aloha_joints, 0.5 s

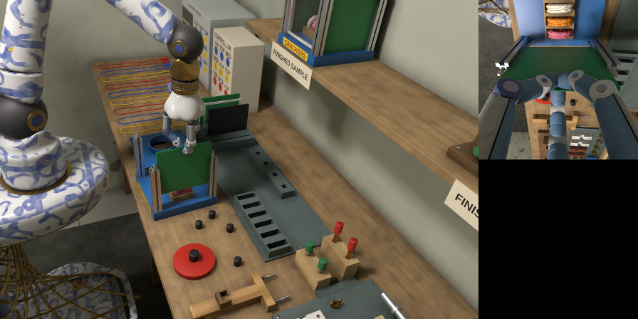R joints -41 17 -70 117 17 59 -10, 397 -131 192, -2 -2 -100, 89 -45 -1, 0, tips 0 -6 145, 5 2 145, -9 5 146. Torso joints 471. Base. Camera 168 -888 737, 36 72 -59, 91 -40 7
[-0.720, 0.296, -1.226, 2.044, 0.294, 1.025, -0.181, 0.00, 0.000, -0.006, 0.145, 0.005, 0.002, 0.145, -0.009, 0.005, 0.146, 0.471, 0.000, 0.000, 0.000]

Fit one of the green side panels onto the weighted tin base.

[-0.623, 0.387, -1.142, 2.112, 0.415, 0.912, -0.285, 0.19, 0.000, 0.015, 0.131, -0.022, -0.012, 0.120, 0.020, -0.012, 0.121, 0.471, 0.000, 0.000, 0.000]
